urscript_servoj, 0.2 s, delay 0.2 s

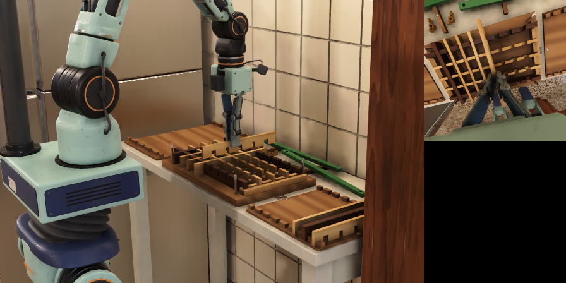R joints -11 18 -3 121 1 41 7, 425 54 104, 0 -1 -100, 1 -100 1, 7. Torso joints 424. Base. Camera -465 -1295 590, 50 81 -29, 85 -53 -3
servoj([-0.1906, 0.3105, -0.0558, 2.1122, 0.0103, 0.7178, 0.1244])
rq_move(242)
set_torso([0.424])
set_base([0.000, 0.000, 0.0000])

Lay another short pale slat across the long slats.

servoj([-0.1857, 0.3397, -0.0441, 2.1249, 0.0290, 0.6720, 0.1160])
rq_move(255)
